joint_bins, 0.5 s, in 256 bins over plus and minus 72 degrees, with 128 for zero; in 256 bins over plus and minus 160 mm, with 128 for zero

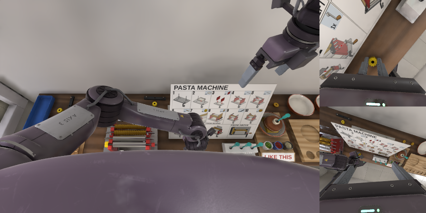R joints 156 58 -136 126 -83 32 126, 377 -279 437, 0 0 -100, 34 -94 0, 110. L joints 54 -11 -113 74 -54 -33 109, 270 -162 17, 9 -15 -98, -87 -49 0, 24. Torso joints 926. Base. Head 0 63. Camera 118 -3 767, 45 0 -89, 0 -100 0

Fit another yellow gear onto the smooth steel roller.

128 128 128 128 128 128 128 255 135 135 133 144 119 126 137 0 129 128 128 128 128 128
